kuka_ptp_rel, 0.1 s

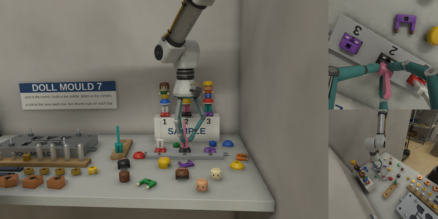R joints 40 89 -83 104 76 -49 -52, 326 -591 59, 0 1 -100, 31 95 1, 16, tips 0 -13 199, 13 7 199, -12 8 199. Torso joints 531. Base. Camera -541 -339 344, 96 -20 -20, -21 -98 -3

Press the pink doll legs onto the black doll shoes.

PTP_REL {A1 -0.08, A2 -0.10, A3 -0.05, A4 -0.10, A5 -0.07, A6 0.12, A7 0.04}
GRIP(0.6)
SET_thumb({thumb_x 0.0, thumb_y 5.5, thumb_z -2.5})
SET_index({index_x -7.3, index_y -3.8, index_z -3.5})
SET_middle({middle_x 6.7, middle_y -4.2, middle_z -3.5})
